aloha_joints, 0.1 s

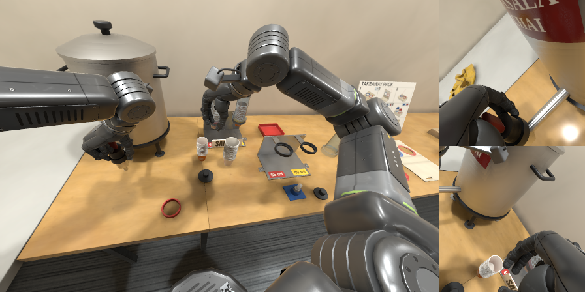R joints 112 65 -71 123 82 -88 50, 456 -238 245, 0 1 -100, 99 16 0, 24, tips 15 27 124, 24 66 126, 6 66 125, -10 40 67, -21 39 59. L joints 128 3 -113 86 93 -97 131, 533 28 158, 0 0 -100, -55 -84 0, 42, tips 14 -18 124, 24 -75 126, 6 -76 126, -10 -43 56, -22 -42 51. Torso joints 175. Head -32 36. Camera 156 -48 498, 58 -42 -70, -51 -85 9
[2.236, 0.058, -1.977, 1.494, 1.617, -1.700, 2.286, 0.44, 0.014, -0.018, 0.124, 0.024, -0.075, 0.126, 0.006, -0.076, 0.126, -0.010, -0.043, 0.056, -0.022, -0.042, 0.051, 1.954, 1.126, -1.237, 2.154, 1.437, -1.535, 0.868, 0.25, 0.015, 0.027, 0.124, 0.024, 0.066, 0.126, 0.006, 0.066, 0.125, -0.010, 0.040, 0.067, -0.021, 0.039, 0.059, 0.175, -0.550, 0.622]

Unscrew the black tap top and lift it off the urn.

[2.255, 0.167, -1.960, 1.665, 1.472, -1.540, 2.048, 0.52, 0.014, -0.015, 0.124, 0.024, -0.080, 0.125, 0.006, -0.080, 0.125, -0.010, -0.042, 0.060, -0.022, -0.040, 0.054, 1.954, 1.124, -1.237, 2.154, 1.437, -1.536, 0.870, 0.25, 0.015, 0.027, 0.124, 0.024, 0.066, 0.125, 0.006, 0.066, 0.125, -0.010, 0.040, 0.066, -0.021, 0.039, 0.059, 0.175, -0.551, 0.622]
